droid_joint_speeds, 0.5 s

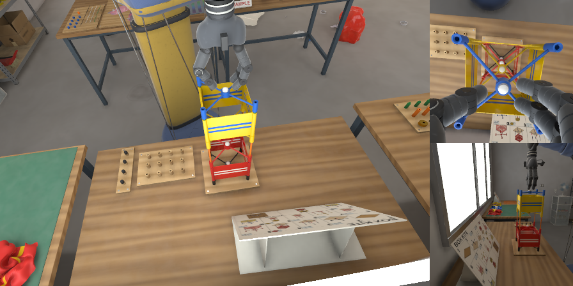R joints 115 32 -117 112 -70 14 101, 717 -138 466, 0 1 -100, 40 92 1, 38, tips 0 -31 176, 15 30 178, -15 30 178. Torso joints 882. Base. Camera 1150 -403 869, -54 27 -80, 52 85 -7

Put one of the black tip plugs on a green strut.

[0.12, 0.39, -0.09, 0.23, -0.05, -0.02, -0.18, 0.73, 0.000, -0.004, 0.003, 0.000, 0.004, 0.000, 0.000, 0.000, 0.000, 0.003, 0.000, 0.000, 0.000]
